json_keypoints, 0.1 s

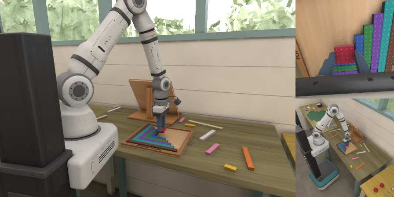R 379 -258 62, 0 0 -100, -98 21 0, 40. Base. Camera -539 -412 440, 94 23 -24, 23 -97 -2
{"arm": {"points": [378.7, -258.2, 181.7, 408.1, -264.7, 61.7, 348.9, -251.9, 61.7]}, "base": [0.0, 0.0, 0.000]}

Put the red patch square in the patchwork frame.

{"arm": {"points": [379.0, -257.8, 174.0, 403.6, -263.3, 54.0, 354.3, -252.6, 54.0]}, "base": [0.1, 0.0, 0.000]}
